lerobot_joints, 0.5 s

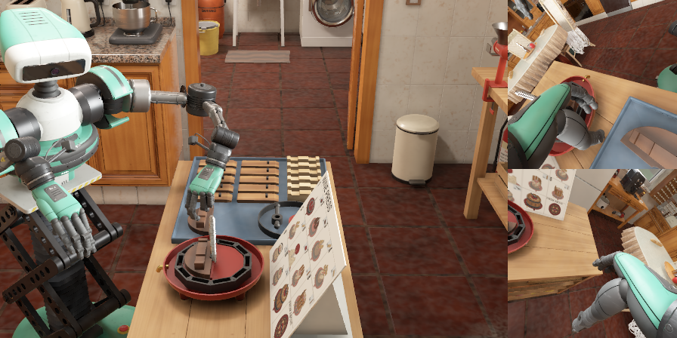R joints 69 66 -34 113 67 -92 35, 515 -303 269, 0 0 -100, 100 0 0, 96, tips 15 -12 123, 21 106 124, 4 106 125, -13 107 122, -28 104 102. L joints 82 57 -75 101 109 -66 -49, 485 145 111, 0 -2 -100, -8 100 -2, 38, tips 15 -20 125, 24 -73 126, 6 -73 125, -10 -40 66, -21 -39 59. Torso joints 225. Base. Camera 1516 -970 1030, -53 71 -46, 80 60 0
{"right_j1.pos": 68.9, "right_j2.pos": 66.0, "right_j3.pos": -33.7, "right_j4.pos": 113.2, "right_j5.pos": 66.5, "right_j6.pos": -91.6, "right_j7.pos": 34.8, "right_grip.pos": 100, "right_thumb_x.pos": 15.0, "right_thumb_y.pos": -12.1, "right_thumb_z.pos": 123.1, "right_index_x.pos": 21.1, "right_index_y.pos": 105.7, "right_index_z.pos": 124.2, "right_middle_x.pos": 4.0, "right_middle_y.pos": 106.4, "right_middle_z.pos": 125.3, "right_ring_x.pos": -12.5, "right_ring_y.pos": 106.8, "right_ring_z.pos": 121.6, "right_little_x.pos": -28.1, "right_little_y.pos": 104.4, "right_little_z.pos": 102.2, "left_j1.pos": 81.6, "left_j2.pos": 57.2, "left_j3.pos": -75.0, "left_j4.pos": 100.7, "left_j5.pos": 108.8, "left_j6.pos": -65.5, "left_j7.pos": -49.0, "left_grip.pos": 40, "left_thumb_x.pos": 14.8, "left_thumb_y.pos": -19.8, "left_thumb_z.pos": 124.7, "left_index_x.pos": 23.5, "left_index_y.pos": -73.1, "left_index_z.pos": 125.5, "left_middle_x.pos": 6.0, "left_middle_y.pos": -73.4, "left_middle_z.pos": 124.9, "left_ring_x.pos": -10.1, "left_ring_y.pos": -40.4, "left_ring_z.pos": 65.6, "left_little_x.pos": -21.3, "left_little_y.pos": -39.0, "left_little_z.pos": 59.5, "t1.pos": 224.6, "forward.pos": 0.0, "left.pos": 0.0, "turn_left.pos": 0.0}

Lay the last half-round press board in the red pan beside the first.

{"right_j1.pos": 68.8, "right_j2.pos": 65.9, "right_j3.pos": -33.7, "right_j4.pos": 113.3, "right_j5.pos": 66.5, "right_j6.pos": -91.6, "right_j7.pos": 34.8, "right_grip.pos": 100, "right_thumb_x.pos": 14.9, "right_thumb_y.pos": -12.0, "right_thumb_z.pos": 123.1, "right_index_x.pos": 21.1, "right_index_y.pos": 105.6, "right_index_z.pos": 124.2, "right_middle_x.pos": 3.9, "right_middle_y.pos": 106.3, "right_middle_z.pos": 125.3, "right_ring_x.pos": -12.6, "right_ring_y.pos": 106.7, "right_ring_z.pos": 121.6, "right_little_x.pos": -28.2, "right_little_y.pos": 104.3, "right_little_z.pos": 102.2, "left_j1.pos": 80.3, "left_j2.pos": 50.2, "left_j3.pos": -74.0, "left_j4.pos": 89.4, "left_j5.pos": 115.7, "left_j6.pos": -90.6, "left_j7.pos": -88.3, "left_grip.pos": 40, "left_thumb_x.pos": 14.8, "left_thumb_y.pos": -19.8, "left_thumb_z.pos": 124.8, "left_index_x.pos": 23.5, "left_index_y.pos": -73.4, "left_index_z.pos": 125.5, "left_middle_x.pos": 6.0, "left_middle_y.pos": -73.4, "left_middle_z.pos": 124.8, "left_ring_x.pos": -10.1, "left_ring_y.pos": -40.4, "left_ring_z.pos": 65.8, "left_little_x.pos": -20.9, "left_little_y.pos": -39.0, "left_little_z.pos": 59.0, "t1.pos": 225.0, "forward.pos": 0.1, "left.pos": -0.1, "turn_left.pos": 0.0}
